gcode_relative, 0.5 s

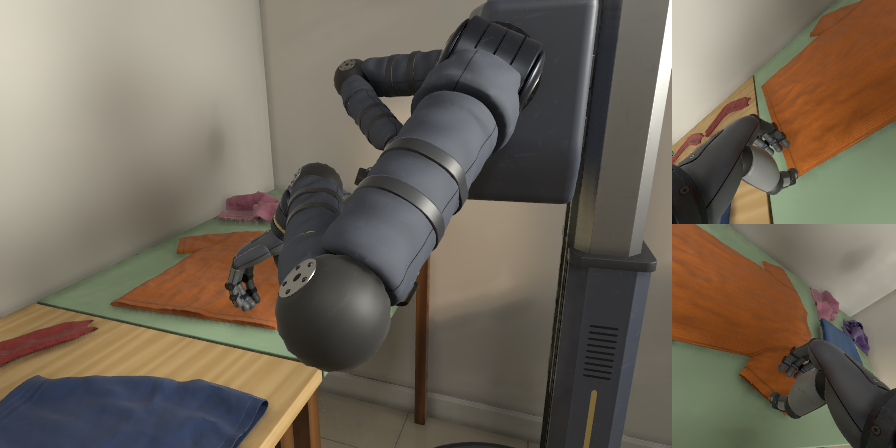R 329 -93 842, 0 0 -100, 93 -37 0, 33, tips 15 23 124, 21 71 126, 4 71 125, -12 72 122, -27 74 109. L 395 193 843, 0 0 -100, -100 -1 0, 34, tips 15 -23 124, 21 -71 125, 4 -71 125, -12 -72 122, -27 -74 109. Base. Camera 35 823 1201, 33 -89 -31, -94 -34 -4

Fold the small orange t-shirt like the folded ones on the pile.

T1 G91 G1 X2.3 Y0.1 Z-11.9 A0.0 B0.0 C0.0 S33.6
T2 G91 G1 X3.2 Y-0.7 Z-12.7 A0.0 B0.0 C0.0 S33.5
